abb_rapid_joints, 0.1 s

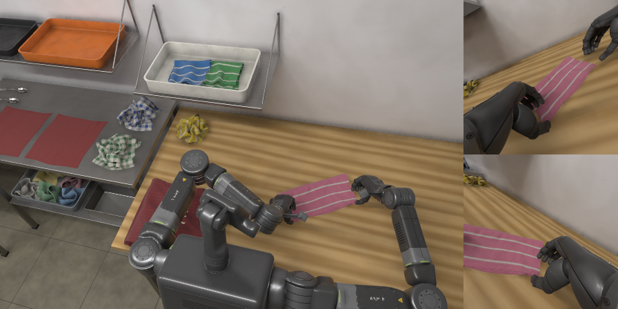R joints 59 78 -37 102 100 -56 5, 532 -356 60, 1 35 -94, 95 28 11, 37, tips 15 21 124, 21 73 126, 4 73 125, -13 73 122, -28 75 109. L joints 109 -4 -91 115 51 -100 128, 403 -146 59, 13 -25 -96, -99 -12 -10, 37, tips 15 -21 124, 21 -73 125, 4 -73 125, -13 -73 121, -28 -76 110. Torso joints 138. Base. Camera -298 -257 1293, 58 25 -78, 27 -96 -10
T_ROB_R: MoveAbsJ [58.7,78.1,-36.8,101.7,99.6,-55.7,4.5], vmax, fine, tool0;
T_ROB_R: g_MoveTo 36.6;
T_ROB_R: Set_thumb [14.8,21.0,124.2];
T_ROB_R: Set_index [20.9,72.5,125.5];
T_ROB_R: Set_middle [3.8,72.7,125.2];
T_ROB_R: Set_ring [-12.6,73.2,121.8];
T_ROB_R: Set_little [-27.6,75.2,109.4];
T_ROB_L: MoveAbsJ [108.8,-3.9,-91.2,115.3,50.9,-100.3,127.9], vmax, fine, tool0;
T_ROB_L: g_MoveTo 37.1;
T_ROB_L: Set_thumb [15.0,-21.0,124.2];
T_ROB_L: Set_index [20.9,-73.1,125.4];
T_ROB_L: Set_middle [4.1,-73.1,125.3];
T_ROB_L: Set_ring [-12.6,-73.2,121.4];
T_ROB_L: Set_little [-27.9,-75.7,109.5];
Set_torso [137.6];
Set_base [0.0,0.0,0.0];

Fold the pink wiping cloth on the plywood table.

T_ROB_R: MoveAbsJ [61.4,78.8,-37.5,106.9,89.6,-56.8,20.0], vmax, fine, tool0;
T_ROB_R: g_MoveTo 43.4;
T_ROB_R: Set_thumb [14.8,17.7,124.2];
T_ROB_R: Set_index [20.9,75.2,125.5];
T_ROB_R: Set_middle [3.8,74.9,125.2];
T_ROB_R: Set_ring [-12.6,76.5,121.8];
T_ROB_R: Set_little [-27.6,77.8,109.3];
T_ROB_L: MoveAbsJ [109.6,3.1,-89.5,116.6,50.7,-90.6,116.4], vmax, fine, tool0;
T_ROB_L: g_MoveTo 43.3;
T_ROB_L: Set_thumb [15.0,-17.7,124.2];
T_ROB_L: Set_index [20.9,-75.9,125.4];
T_ROB_L: Set_middle [4.1,-75.9,125.3];
T_ROB_L: Set_ring [-12.6,-76.5,121.4];
T_ROB_L: Set_little [-27.9,-78.6,109.5];
